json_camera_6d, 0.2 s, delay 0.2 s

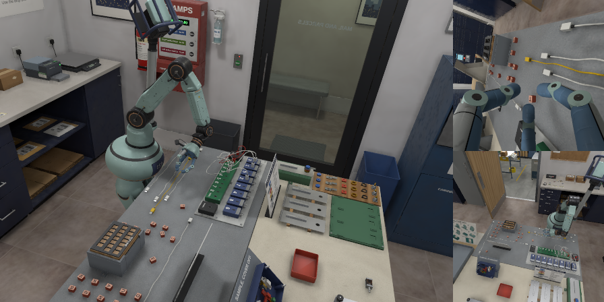R -239 89 1733, -49 79 -37, 33 56 76, 27, tips 0 -21 147, 18 11 147, -19 11 147. Base. Camera 2023, 8 -85 -53
{"arm": {"position": [-0.239, 0.089, 1.733], "rotation": [-0.805, -0.247, 0.539, 0.335, 0.560, 0.758], "gripper": 0.027, "thumb": [0.000, -0.021, 0.147], "index": [0.018, 0.011, 0.147], "middle": [-0.019, 0.011, 0.147]}, "base": [0.000, 0.000, 0.000]}

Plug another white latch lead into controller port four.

{"arm": {"position": [-0.279, 0.166, 1.748], "rotation": [-0.917, -0.263, 0.299, 0.134, 0.503, 0.854], "gripper": 0.027, "thumb": [0.000, -0.020, 0.146], "index": [0.018, 0.011, 0.147], "middle": [-0.019, 0.012, 0.146]}, "base": [0.000, 0.000, 0.000]}
